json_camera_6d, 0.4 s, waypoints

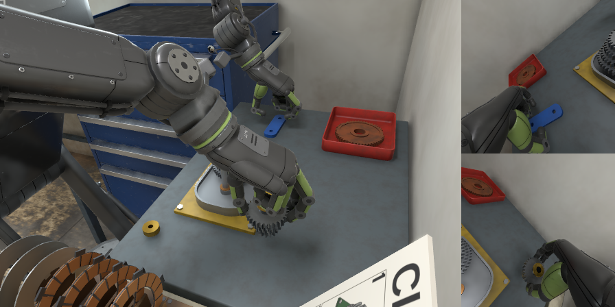R 51 76 451, 8 82 57, 99 2 -16, 49, tips 15 15 125, 25 79 125, 6 79 125, -10 41 56, -22 41 51. L 107 -83 781, 8 82 57, -92 -17 36, 28, tips 16 -17 107, 16 -76 108, 6 -44 74, -10 -40 66, -22 -39 60. Base. Camera 410, -8 -82 -57
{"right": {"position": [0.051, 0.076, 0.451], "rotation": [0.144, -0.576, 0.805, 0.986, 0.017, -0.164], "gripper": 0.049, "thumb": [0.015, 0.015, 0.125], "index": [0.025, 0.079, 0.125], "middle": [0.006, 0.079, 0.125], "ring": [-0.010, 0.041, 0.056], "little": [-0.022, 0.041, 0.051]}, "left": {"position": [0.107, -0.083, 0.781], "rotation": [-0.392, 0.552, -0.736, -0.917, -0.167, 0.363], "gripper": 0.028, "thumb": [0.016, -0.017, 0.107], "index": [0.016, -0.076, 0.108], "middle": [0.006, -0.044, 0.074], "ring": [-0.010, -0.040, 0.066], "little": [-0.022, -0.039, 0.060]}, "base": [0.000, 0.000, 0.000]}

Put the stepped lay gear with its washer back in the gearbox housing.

{"right": {"position": [0.022, 0.010, 0.461], "rotation": [0.144, -0.574, 0.806, 0.986, 0.012, -0.167], "gripper": 0.034, "thumb": [0.018, 0.044, 0.118], "index": [0.023, 0.063, 0.123], "middle": [0.005, 0.063, 0.121], "ring": [-0.010, 0.043, 0.056], "little": [-0.021, 0.041, 0.051]}, "left": {"position": [0.107, -0.083, 0.781], "rotation": [-0.393, 0.545, -0.741, -0.916, -0.167, 0.364], "gripper": 0.028, "thumb": [0.016, -0.017, 0.107], "index": [0.016, -0.077, 0.108], "middle": [0.006, -0.043, 0.074], "ring": [-0.010, -0.040, 0.066], "little": [-0.021, -0.040, 0.059]}, "base": [0.000, 0.000, 0.000]}
